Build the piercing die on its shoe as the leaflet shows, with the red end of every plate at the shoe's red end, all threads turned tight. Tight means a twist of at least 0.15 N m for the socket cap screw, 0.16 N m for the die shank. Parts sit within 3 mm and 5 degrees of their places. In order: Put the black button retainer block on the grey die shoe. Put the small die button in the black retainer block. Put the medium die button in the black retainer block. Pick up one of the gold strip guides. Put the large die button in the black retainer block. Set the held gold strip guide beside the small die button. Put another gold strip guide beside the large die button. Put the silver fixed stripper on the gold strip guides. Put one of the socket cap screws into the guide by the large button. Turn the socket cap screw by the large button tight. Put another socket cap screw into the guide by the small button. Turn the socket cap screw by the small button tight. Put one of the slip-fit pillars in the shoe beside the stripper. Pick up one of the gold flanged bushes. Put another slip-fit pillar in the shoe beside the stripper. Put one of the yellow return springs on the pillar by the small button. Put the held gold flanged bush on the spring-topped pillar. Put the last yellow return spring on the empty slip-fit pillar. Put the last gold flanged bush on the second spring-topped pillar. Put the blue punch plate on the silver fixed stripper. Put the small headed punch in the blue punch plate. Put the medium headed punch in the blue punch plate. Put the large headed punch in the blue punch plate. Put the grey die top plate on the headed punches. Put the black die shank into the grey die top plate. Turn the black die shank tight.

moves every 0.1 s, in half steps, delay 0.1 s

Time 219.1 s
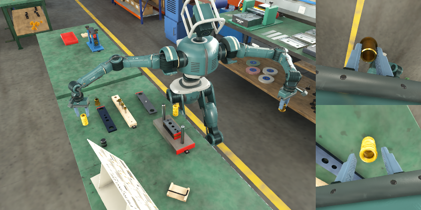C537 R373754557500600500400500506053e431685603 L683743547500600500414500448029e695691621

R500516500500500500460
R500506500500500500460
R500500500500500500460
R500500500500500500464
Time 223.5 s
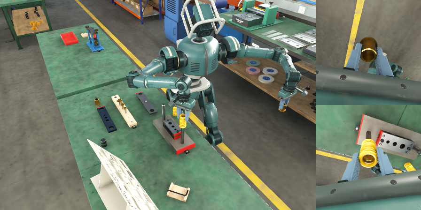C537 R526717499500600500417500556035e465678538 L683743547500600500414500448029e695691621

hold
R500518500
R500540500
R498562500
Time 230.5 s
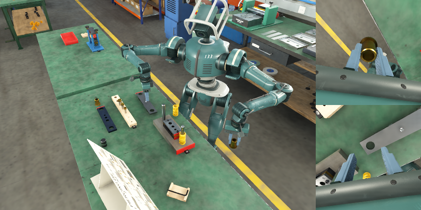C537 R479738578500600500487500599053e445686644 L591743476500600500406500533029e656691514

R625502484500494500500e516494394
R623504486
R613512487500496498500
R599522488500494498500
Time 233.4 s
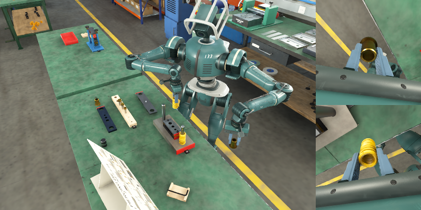C537 R521735570500600500481500598035e455682607 L591743476500600500406500533029e656691514

R475408470
R459418452
R445432435
R439454430
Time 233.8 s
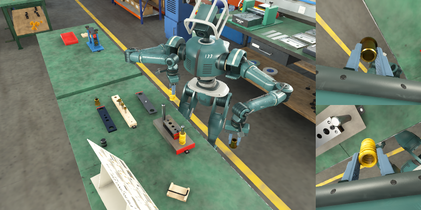C537 R515718564500600500481500598035e455675607 L591743476500600500406500533029e656691514

R441474431498498500500e508468499
R459496450e506476499
R477510470e502498498
R489512487
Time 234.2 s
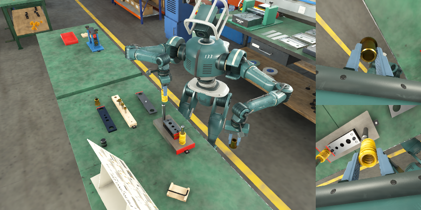C537 R503711550500600500480500598035e457670607 L591744476500600500406500533029e656692514

hold
hold
hold
R502512502
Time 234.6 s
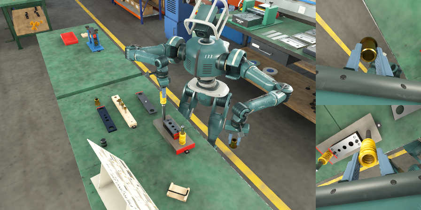C537 R502713548500600500480500598035e456671607 L591743476500600500406500533029e656692514

R502522502
R500522502
R500514500
R500506500
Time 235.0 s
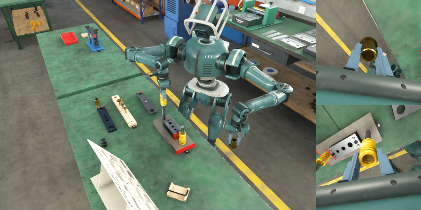C537 R502717549500600500480500598035e456673607 L591743476500600500406500533029e656692514

hold
hold
R500518500
R500542500
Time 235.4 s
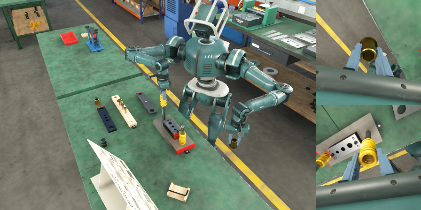C537 R502718548500600500480500598035e456674607 L591743476500600500406500533029e656692514

R500564500
R500574500
R500580500
R500580500
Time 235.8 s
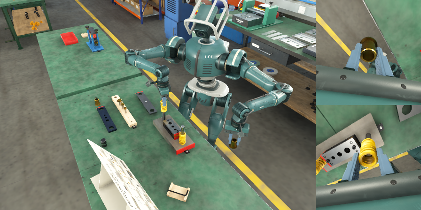C537 R502731548500600500480500598035e455680607 L591743476500600500406500533029e656692514

R500570502
R500556502
R500538500
R500524500500500500512
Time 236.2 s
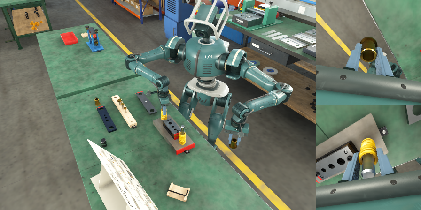C537 R502746549500600500480500598035e455688607 L591743476500600500406500533029e656692514

R500510500
hold
hold
R500496500 L498496500
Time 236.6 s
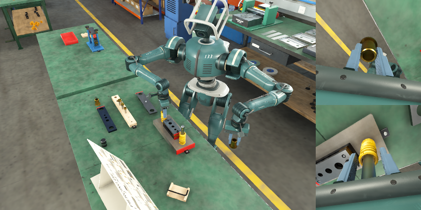C537 R502750548500600500480500598047e455689607 L591743476500600500406500533029e656692514

R500478500 L492478503500502500500
R500454500 L481460508500504500500
R500428500 L450448519500512500500
R498408502e502448500 L419446530500518500500
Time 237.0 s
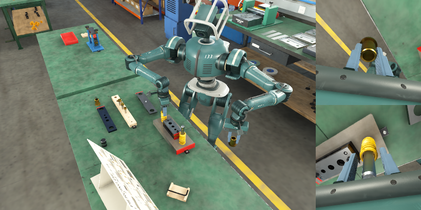C537 R502745548500600500480500598047e455687607 L589739477500600500406500534029e654691513

R488400505 L395450537500524500500
R477408512 L385456539500526500500
R450430527 L382460542500526500500e399480472
R424454540 L382460542500526500500
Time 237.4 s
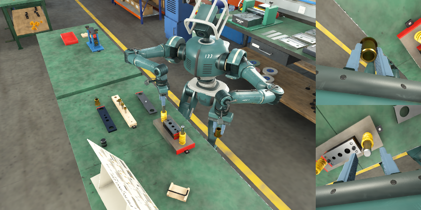C537 R499724550500600500480500598047e454676609 L568728484500600500413500550029e638689507

R402478550 L382460542500528500500e397472490
R391496557 L384464542500528502500e395462498
R387510559 L391476539500524502500e398468506
R389518557 L405488536500522500500e413484513
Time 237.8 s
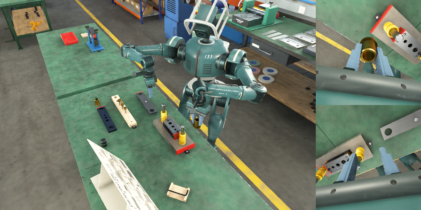C537 R479718560500600500480500598047e447676627 L541720493500600500425500567029e614682504

R389524557 L436510522498514500500
R387526557e496512579 L467526511498506502500
R389526557 L490520503500502502500
R389528557
